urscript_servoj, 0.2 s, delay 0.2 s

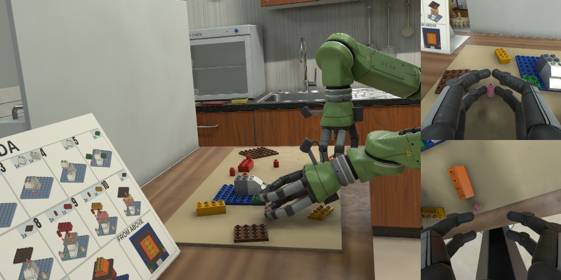R joints -34 -23 30 107 119 149 -105, 315 -41 74, 0 0 -100, -21 -98 0, 51, tips 18 -34 133, 18 34 133, -18 34 133, -18 -34 133. L joints -33 -36 15 96 96 47 -17, 445 148 42, 91 15 -39, 17 -99 0, 1, tips 19 9 145, 18 -8 144, -18 -14 147, -18 14 147. Torso joints 772. Base. Camera 234 1015 366, 35 -92 -20, -94 -34 -8
servoj([-0.5884, -0.4090, 0.5156, 1.8643, 2.0836, 2.5932, -1.8267]) # right
rq_move(151) # right
set_thumb([0.018, -0.034, 0.133]) # right
set_index([0.018, 0.034, 0.133]) # right
set_middle([-0.018, 0.034, 0.133]) # right
set_ring([-0.018, -0.034, 0.133]) # right
servoj([-0.5682, -0.6243, 0.2615, 1.6834, 1.6834, 0.8247, -0.2963]) # left
rq_move(254) # left
set_thumb([0.019, 0.009, 0.145]) # left
set_index([0.018, -0.008, 0.144]) # left
set_middle([-0.018, -0.014, 0.147]) # left
set_ring([-0.018, 0.014, 0.147]) # left
set_torso([0.772])
set_base([0.000, 0.000, 0.0000])

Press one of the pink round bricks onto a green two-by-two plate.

servoj([-0.5814, -0.6267, 0.2576, 1.6833, 1.6720, 0.8364, -0.2849]) # left
set_thumb([0.019, 0.008, 0.145]) # left
set_index([0.018, -0.009, 0.145]) # left
set_middle([-0.018, -0.006, 0.145]) # left
set_ring([-0.018, 0.007, 0.144]) # left
